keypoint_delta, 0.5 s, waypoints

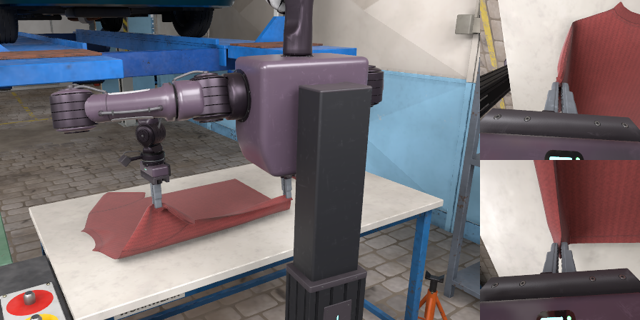R 169 612 1521, 8 99 -14, -52 16 84, 5. L -246 515 1218, 4 100 -6, -52 7 85, 5. Base. Camera 681, 0 30 95, 100 0 0

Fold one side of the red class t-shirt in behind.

R486496526510496484506500492 L469490553500501498504499490
